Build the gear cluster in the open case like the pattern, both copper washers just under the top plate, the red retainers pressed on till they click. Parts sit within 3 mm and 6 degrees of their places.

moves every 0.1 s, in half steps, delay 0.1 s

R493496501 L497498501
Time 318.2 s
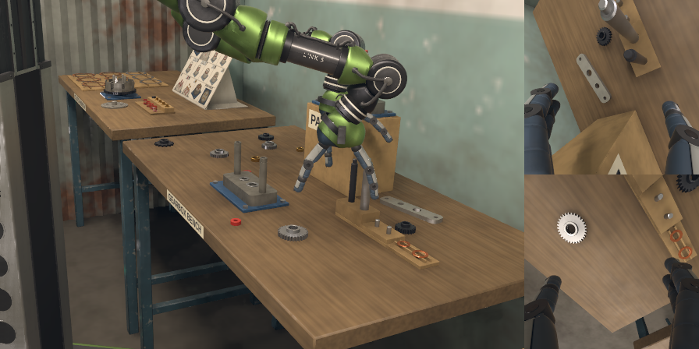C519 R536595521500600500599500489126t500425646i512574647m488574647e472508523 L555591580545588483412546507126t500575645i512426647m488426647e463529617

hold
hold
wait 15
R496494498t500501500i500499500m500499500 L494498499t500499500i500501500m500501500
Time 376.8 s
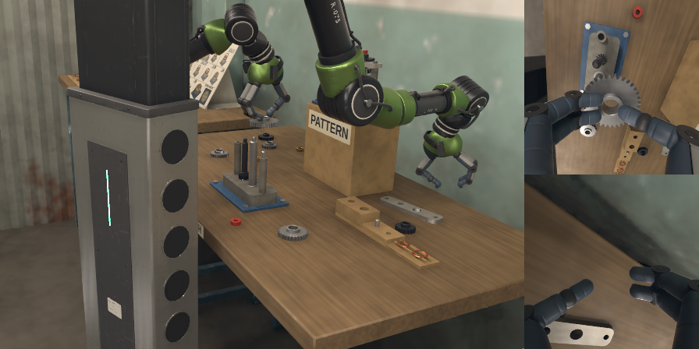C519 R616617591528596502588475459040t500471629i512528630m488528630e542553538 L500580597500600500584500553017t500516628i512482631m488482631e406557595

R479502526501536531500 L487506485
R477498527500536533500 L486506487500502500500
R476496528497536534500 L488506488
R472494531497536534500 L488506488500504500500
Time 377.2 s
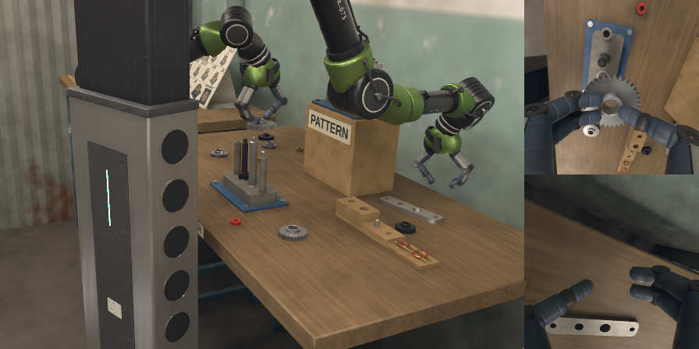C519 R613618596511599498581490442040t500471629i512528630m488528630e547550541 L498581595500600500585500552017t500516628i512482631m488482631e403556596

R465492541497536536500 L490506489
R457490555497534534500 L490504489
R450494569496526527500 L490504489500502500500
R447498581499516517500 L489504490
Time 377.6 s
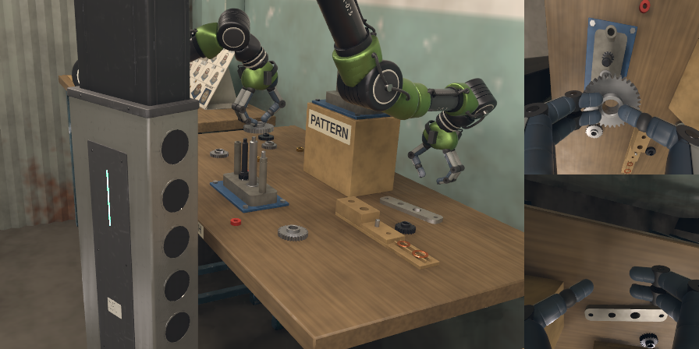C519 R606617604489599496567504426040t500471629i512528630m488528630e553546547 L497582593500600500586500551017t500516628i512482631m488482631e401556598

R448502584500508509500 L491504491500502500500
R451504583500504504500 L491504491
R451506581 L493502492500502500500
R454506580 L493502492
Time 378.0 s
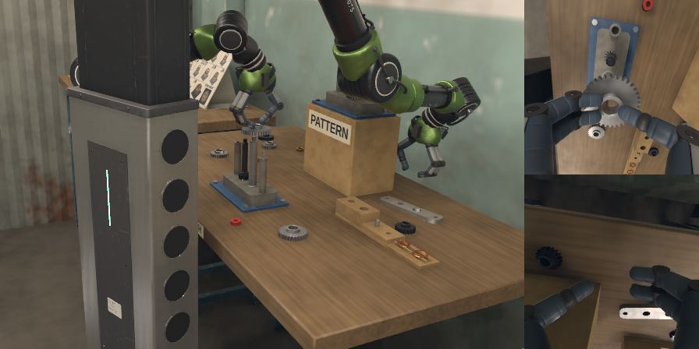C519 R598618618484599496564507423040t500471629i512528630m488528630e553543554 L495583592500600500587500550017t500516628i512482631m488482631e400555599

R454506580 L494500493500502500500
R455506578 L494500493
R457506573 L496500494
R462504564 L495500496
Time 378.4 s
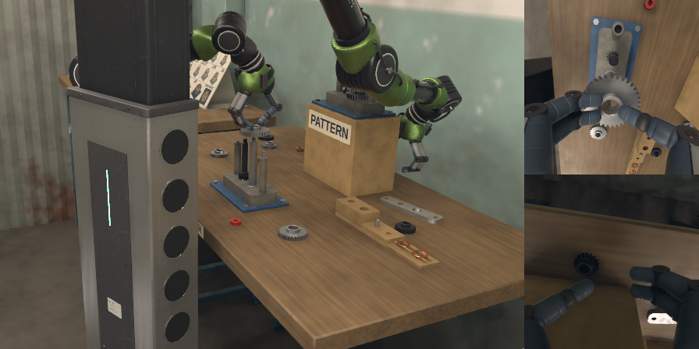C519 R592619630484599495564507423040t500471629i512528630m488528630e552541559 L495584591500600500587500549017t500516628i512482631m488482631e399555599

R473502545
hold
hold
hold
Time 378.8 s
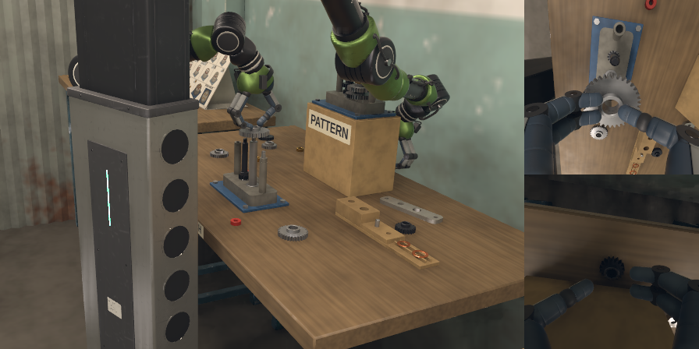C519 R588620637484599496564507423040t500471629i512528630m488528630e552538565 L495584591500600500587500549017t500516628i512482631m488482631e399555600

hold
hold
hold
R498504499 L499500497501500503500
R498508499498498499500 L499504497500500504500
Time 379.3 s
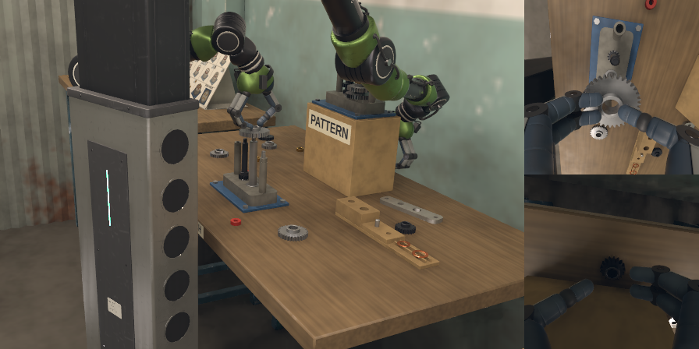C519 R588620637484599496564507423040t500471629i512528630m488528630e552538565 L495584591500600500587500549017t500516628i512482631m488482631e399555600

R496512498 L499510497
R496514498498498499500 L499516497500500504500
R495516496 L499524497
R495516497498498499500 L497530497
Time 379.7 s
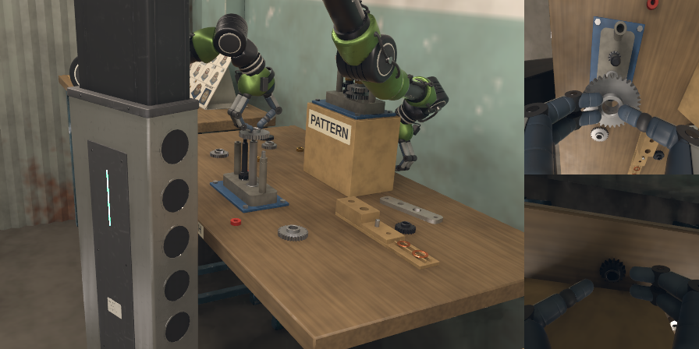C519 R587622637485599495564506424040t500471629i512528630m488528630e553536566 L495586591498600500587502549017t500516628i512482631m488482631e400555599

R495516497 L497538497
R495516497 L498546499
R496516498 L498558499
R495514496 L498570499
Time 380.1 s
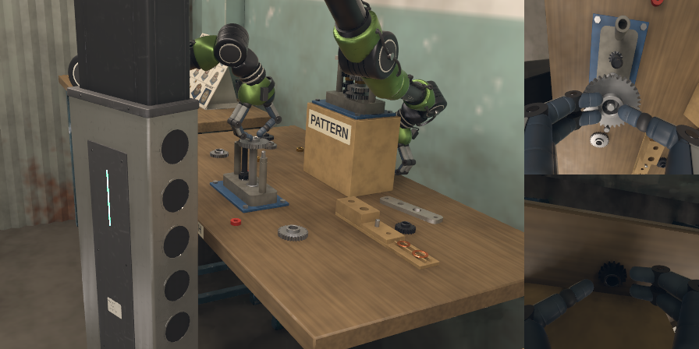C519 R587625637485599494565505424040t500471629i512528630m488528630e554534568 L495593591497600500587502549017t500516628i512482631m488482631e398555600

R497512497 L498578499
R497510497 L499580497
R496508498 L499566497
R496506498 L499550497
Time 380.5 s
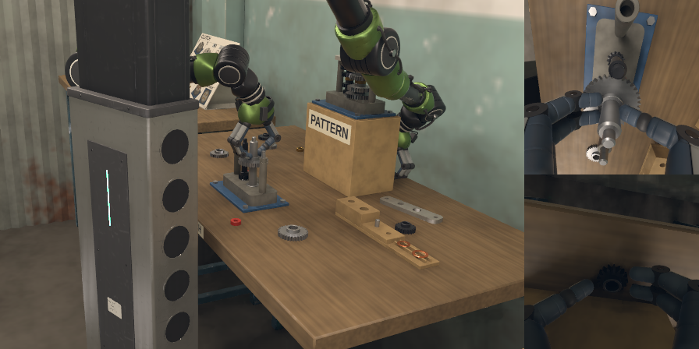C519 R587627637485599494565505424040t500471629i512528630m488528630e555533569 L495604591497600500587502549017t500516628i512482631m488482631e397554600

L498528499
R497502497
hold
hold
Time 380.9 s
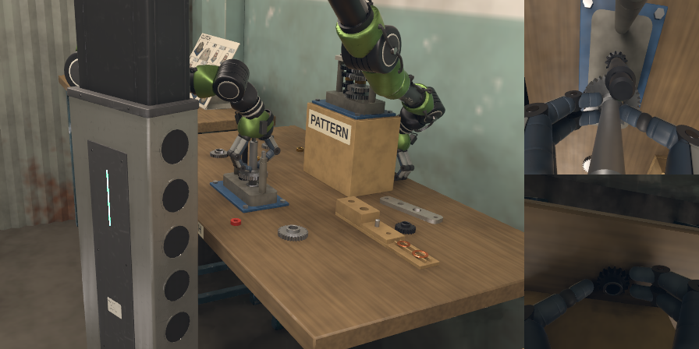C519 R586628637485599494565505424040t500471629i512528630m488528630e556532570 L495611591497600500587502549017t500516628i512482631m488482631e396554600

hold
Rt500504500i500496500m500496500 L499498497t500493496i500506497m500507496
Rt500505500m500495500 L499496497t500498499i500502499m500502499
Rt500505500i500496500 L499486497t500501500i500499500m500499500
Rt500505500i500496500m500495500 L499474497t500502500i500498500m500498500
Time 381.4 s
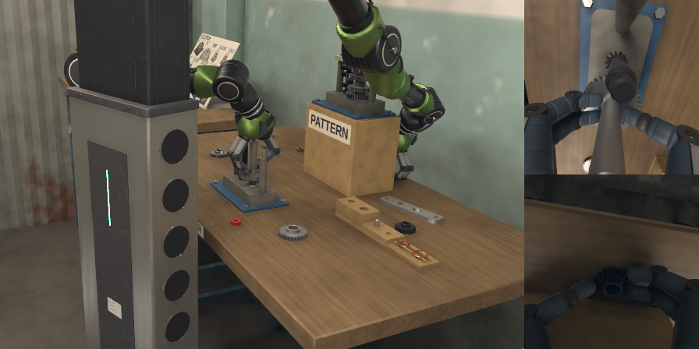C519 R586628637485599494565505424032t500475629i512524630m488524630e556532570 L495610591497600500587502549017t500516628i512482631m488482631e396554600

Rt500505500i500496500m500495500 L499452497t500504500i500496500m500496500
Rt500505500i500496500m500495500 L498434499t500505500i500495500m500495500
Rt500499500i500496501m500501500 L498412499t500506501i500495500m500495500
Rt500499500i500496501m500501500 L498400499t500505501i500497499
